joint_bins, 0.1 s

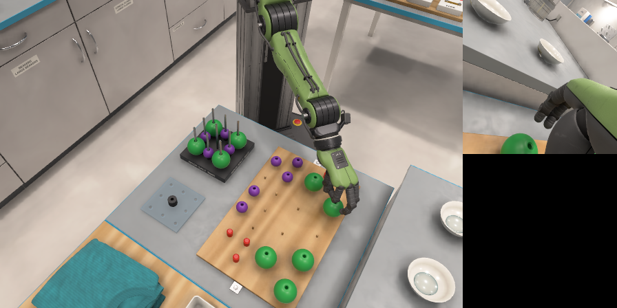R joints 33 1 49 -34 -9, 694 -174 66, 19 -11 -98, 98 11 18, 59, tips 15 10 124, 24 84 126, 6 84 125, -10 40 66. Torso joints 844. Base. Camera 1054 -571 843, -59 20 -79, 33 94 0

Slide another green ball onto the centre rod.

130 128 119 135 128 157 128 128 128 128 128 128 128 128 128 128 128 128 128 128 128 128
